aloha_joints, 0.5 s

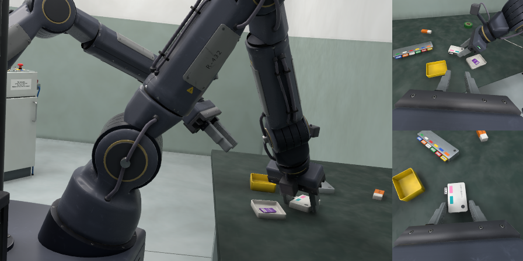R joints 79 10 26 123 101 4 46, 344 -532 18, 54 -28 -79, -46 -89 0, 55. L joints -46 65 -2 63 46 47 91, 409 -356 112, -20 -77 -60, -96 26 -1, 33. Torso joints 458. Camera -720 -394 365, 97 10 -20, 13 -99 11
[-0.796, 1.136, -0.027, 1.093, 0.811, 0.825, 1.584, 0.30, 1.383, 0.178, 0.448, 2.138, 1.758, 0.077, 0.805, 0.50, 0.458]

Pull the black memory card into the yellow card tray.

[-0.802, 1.164, -0.021, 1.078, 0.815, 0.808, 1.581, 0.30, 1.414, 0.170, 0.482, 2.137, 1.628, 0.074, 0.936, 0.34, 0.465]
